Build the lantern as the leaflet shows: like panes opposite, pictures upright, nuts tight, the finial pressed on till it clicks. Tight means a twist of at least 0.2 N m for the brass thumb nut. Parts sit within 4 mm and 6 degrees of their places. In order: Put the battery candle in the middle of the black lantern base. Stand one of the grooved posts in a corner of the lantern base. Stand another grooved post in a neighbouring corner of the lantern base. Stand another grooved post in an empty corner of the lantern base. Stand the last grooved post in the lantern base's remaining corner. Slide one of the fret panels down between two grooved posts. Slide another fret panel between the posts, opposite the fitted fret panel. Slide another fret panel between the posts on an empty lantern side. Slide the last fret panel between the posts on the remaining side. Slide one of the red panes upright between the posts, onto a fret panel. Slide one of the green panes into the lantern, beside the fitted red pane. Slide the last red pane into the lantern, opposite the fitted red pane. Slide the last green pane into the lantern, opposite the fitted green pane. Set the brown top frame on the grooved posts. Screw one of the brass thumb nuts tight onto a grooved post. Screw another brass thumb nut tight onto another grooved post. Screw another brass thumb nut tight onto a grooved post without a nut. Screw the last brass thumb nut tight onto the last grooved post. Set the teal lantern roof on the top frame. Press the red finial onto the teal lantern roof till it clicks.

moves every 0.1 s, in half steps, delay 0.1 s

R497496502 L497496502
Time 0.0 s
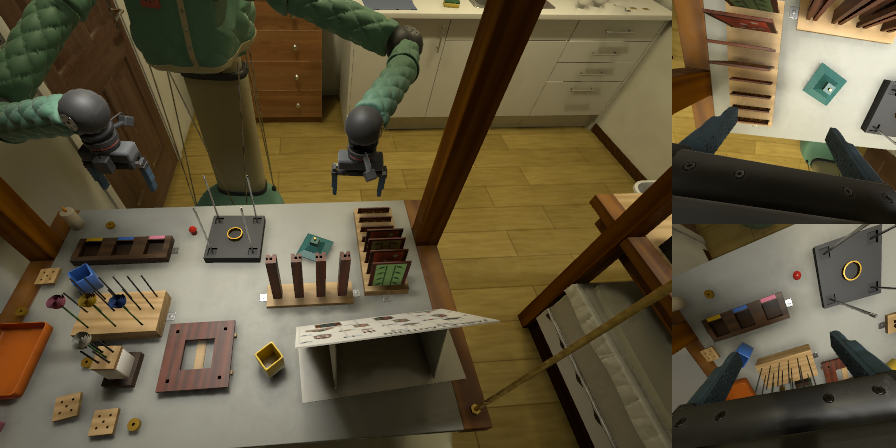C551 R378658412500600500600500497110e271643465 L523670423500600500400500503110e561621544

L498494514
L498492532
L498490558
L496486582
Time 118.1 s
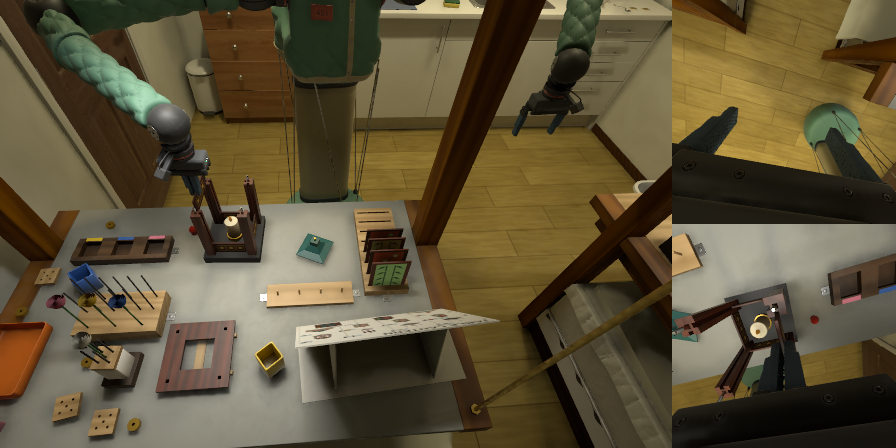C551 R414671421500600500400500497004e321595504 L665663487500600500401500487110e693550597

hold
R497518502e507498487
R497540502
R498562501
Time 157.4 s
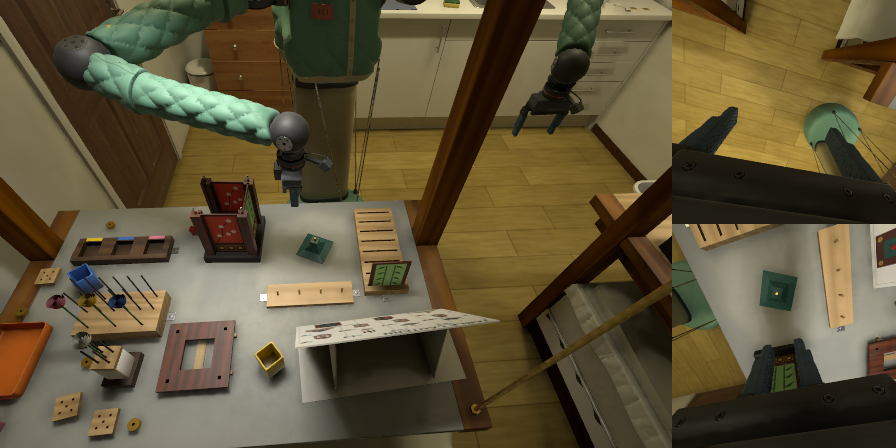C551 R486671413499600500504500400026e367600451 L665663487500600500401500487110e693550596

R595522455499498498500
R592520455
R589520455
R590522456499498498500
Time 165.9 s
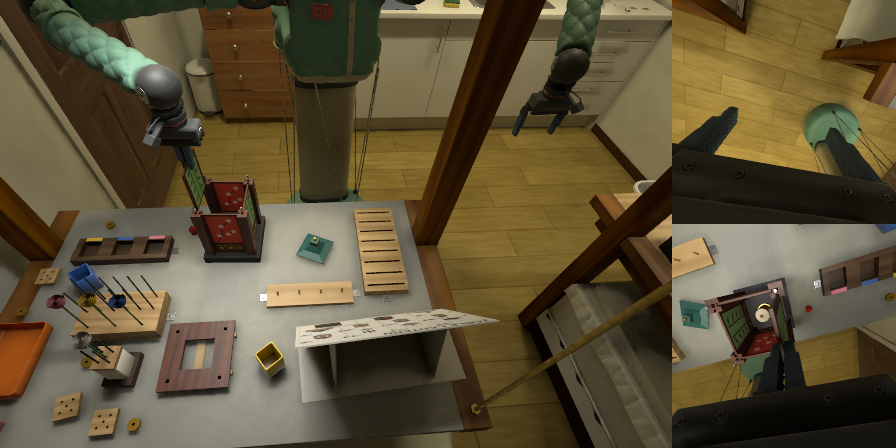C551 R414651425500600500400500497004e319590508 L665663487500600500401500487110e693550596

R498538501
R500564503e504512489
R498576501e504514489
R498584501e506516485
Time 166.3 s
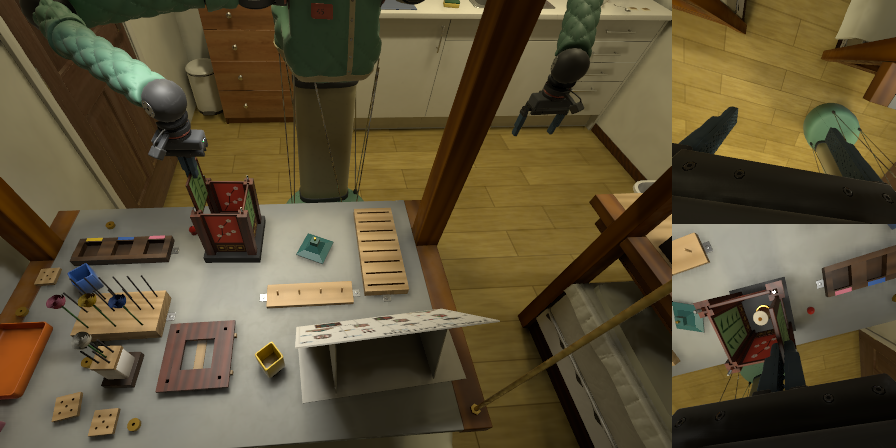C551 R414663424500600500400500498004e320592507 L665663487500600500401500487110e693550596

R500584503
R498572504
R497556502
R497544502499500498500
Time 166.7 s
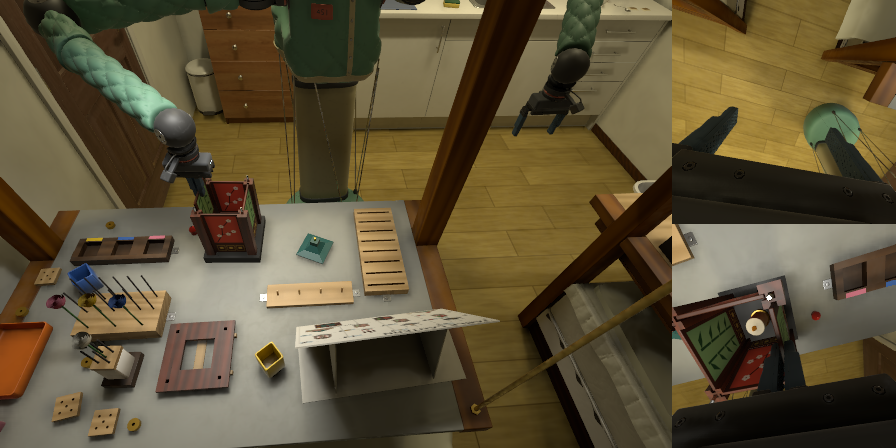C551 R414679424500600500400500498004e321595505 L665663487500600500401500487110e693550596

R500532503
R500516503
hold
hold
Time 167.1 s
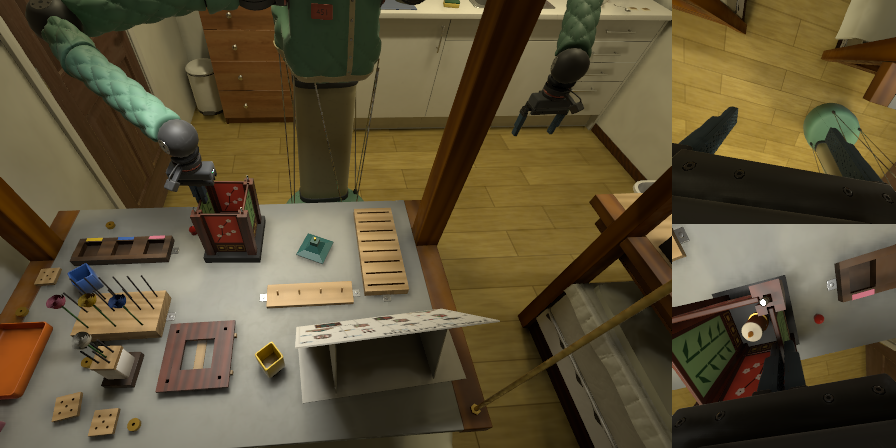C551 R414683425500600500400500497004e321597505 L665663487500600500401500487110e693550596

R498500501500500500516
hold
hold
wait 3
R500474503500500500540
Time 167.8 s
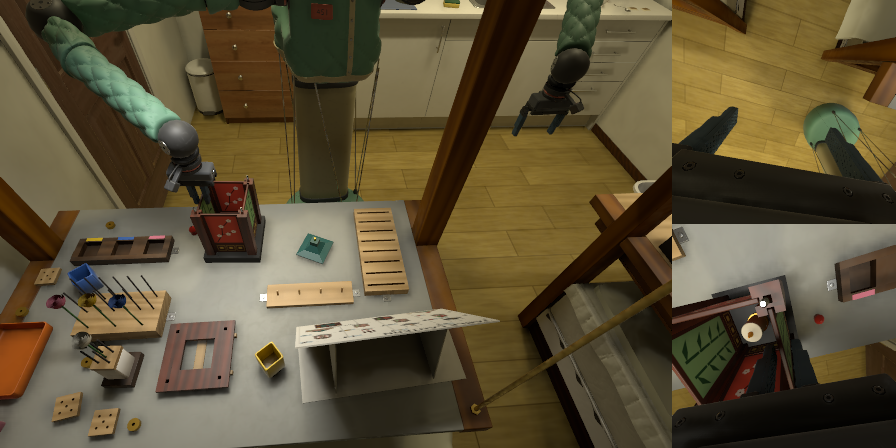C551 R414684424500600500400500497020e321597505 L665663487500600500401500487110e693550596

R500448500500498500540
R498422488500492500525
R500414472500482500500
R503432439500464500500e519488457
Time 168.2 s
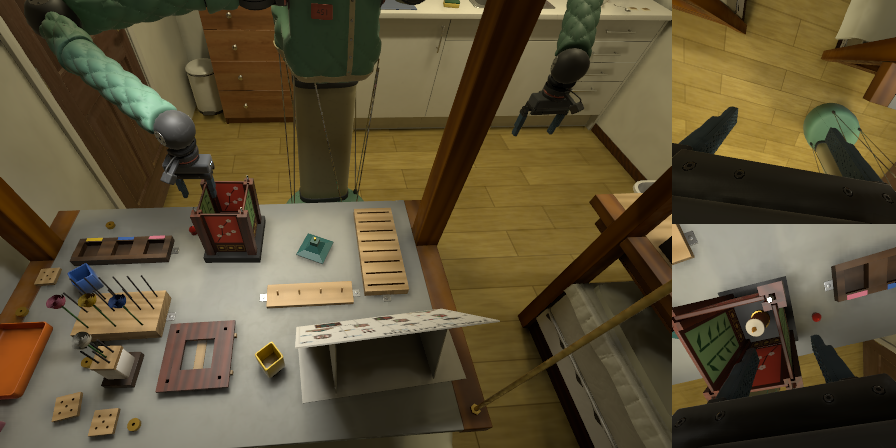C551 R414672423500600500400500493066e321594505 L665663487500600500401500487110e693550596

R508456410500446500500e535492429
R507482393500436500500e544496417
R507494390500434500500e545508421
R505504394498436501500e547510424
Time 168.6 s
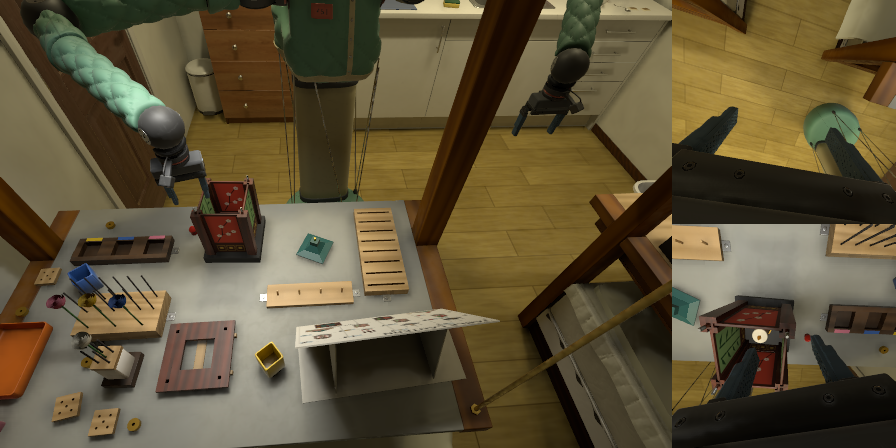C551 R416665403500600500410500455066e329593491 L665663487500600500401500487110e693551596

R506518398497436500500e553512422
R505536407497440500500e554520427
R504554412499444498500e555528431
R504568418498450501500e559530430
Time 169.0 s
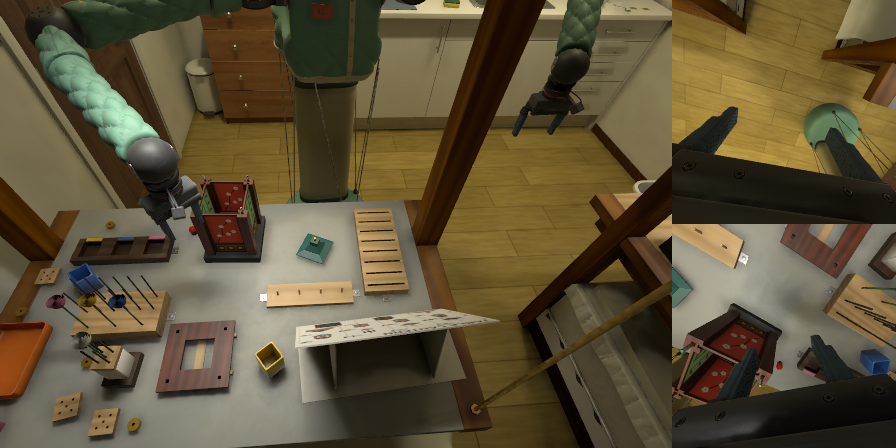C551 R418670382500600500439500421066e339596477 L665663487500600500401500487110e693549597

R503576421498452501500
R503580423497454500500
R502580425497454500500
R502578429497456500500
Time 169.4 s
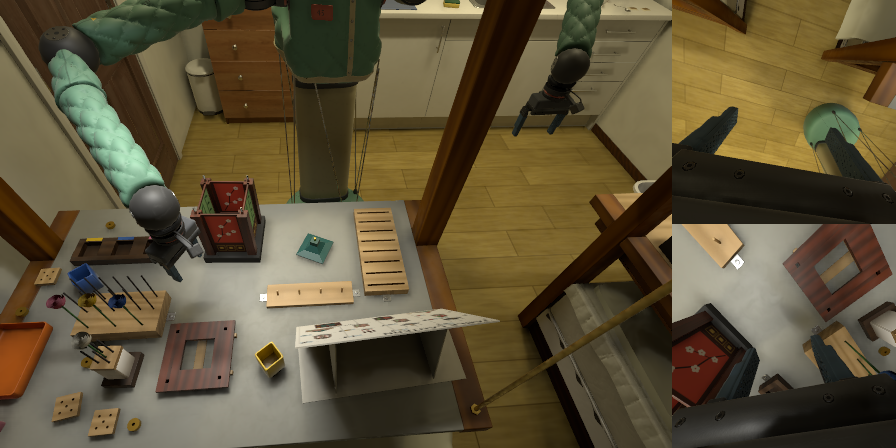C551 R419686365500600501470501405066e350603465 L665663487500600500401500487110e693550597

R502580432498458501500
R502586438497460500500
R503590446497466500500
R500578464497478500500
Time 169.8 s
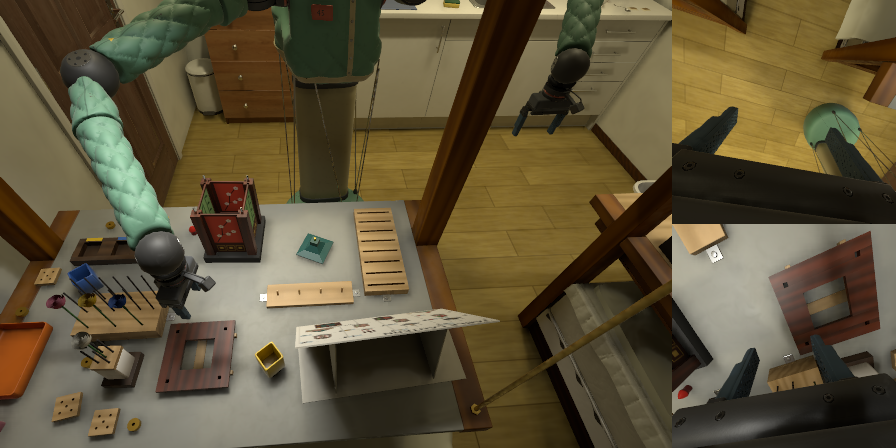C551 R421704350500600500500500400066e363612456 L665663487500600500401500487110e693549597

R498556484498490501500
R496530498500496500500
hold
hold
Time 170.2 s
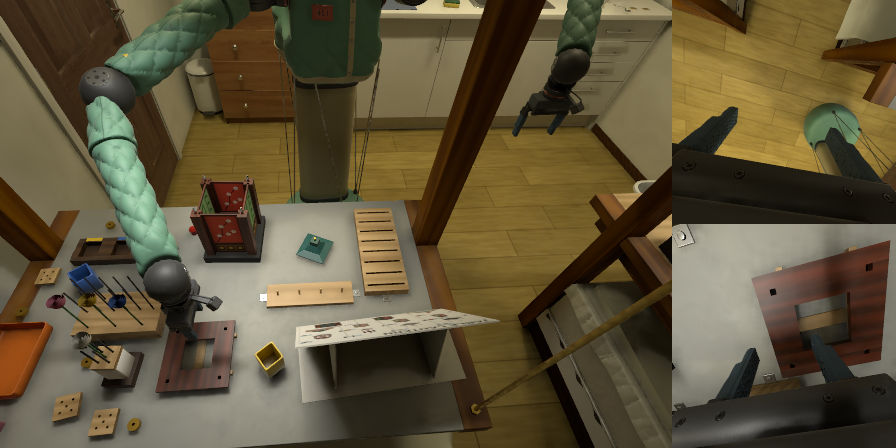C551 R421714347500600501507501400066e367616454 L665663487500600500401500487110e693549597

hold
R500514500498500501500
R502530499
R500542500e532522485
